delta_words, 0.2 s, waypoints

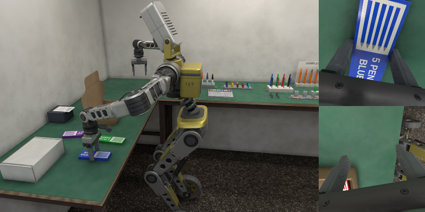R -152 449 1704, 0 100 0, 100 0 4, 74. L -331 655 993, 0 100 0, -15 0 -99, 58. Base. Camera 1432, -1 38 92, 100 3 0

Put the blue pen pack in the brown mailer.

R right 0 L right 0 close 3 B500500500
